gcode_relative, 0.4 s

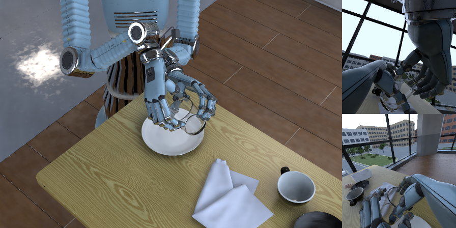R 602 132 939, 5 70 -71, 95 -25 -17, 76, tips 15 42 130, 25 134 128, 6 134 127, -11 128 122, -28 131 106. L 600 145 922, 85 -28 -45, -50 -71 -50, 98, tips 16 -32 128, 25 -146 128, 6 -146 128, -12 -145 122, -28 -146 106. Camera 1536 63 1961, -67 3 -74, 5 100 -1

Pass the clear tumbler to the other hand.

T1 G91 G1 X-0.5 Y-0.2 Z0.1 A-0.1 B0.1 C0.0 S61.1
T2 G91 G1 X-11.1 Y9.3 Z-3.1 A0.0 B0.0 C0.0 S101.8
T2 M100 (thumb) -0.1 -3.8 0.1
T2 M100 (middle) 0.0 1.0 -0.7
T2 M100 (ring) 0.0 -1.3 0.1
T2 M100 (little) 0.9 3.3 3.1
